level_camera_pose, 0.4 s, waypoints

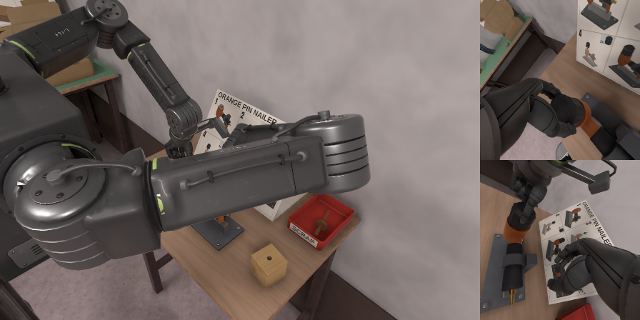R -9 578 651, 0 100 1, -8 -1 100, 31, tips 12 18 104, 20 61 105, 5 61 105, -8 34 55, -18 33 50. L -151 602 725, 14 97 -21, 56 -25 -79, 52, tips 14 -7 105, 20 -72 105, 5 -72 105, -8 -34 52, -17 -33 47. Base. Camera 795, 1 63 78, 100 -1 0
R498645413500600501492499600031t500500500i500500500m500500500r500500500l500500500 L462651431514597479556475421052t500500500i500500500m500500500r500500500l500500500 B500500500

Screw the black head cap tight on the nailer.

R498645413500600501492499600030 L462651431491596475467474409037t503454483i498526495m500525493r500500498l500500498
